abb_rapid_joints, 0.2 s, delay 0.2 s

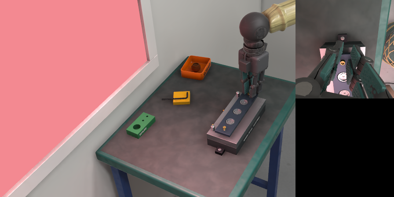R joints 123 36 66 103 115 81 -23, 716 -105 888, 0 0 -100, -99 13 0, 18. Torso joints 402. Camera 120 808 1746, 61 -48 -62, -69 -71 -13
MoveAbsJ [123.0,35.9,65.7,103.3,115.0,81.2,-22.7], vmax, fine, tool0;
g_MoveTo 17.8;
Set_torso [402.4];

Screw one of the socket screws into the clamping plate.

MoveAbsJ [118.5,36.2,71.2,101.5,112.1,84.8,-70.5], vmax, fine, tool0;
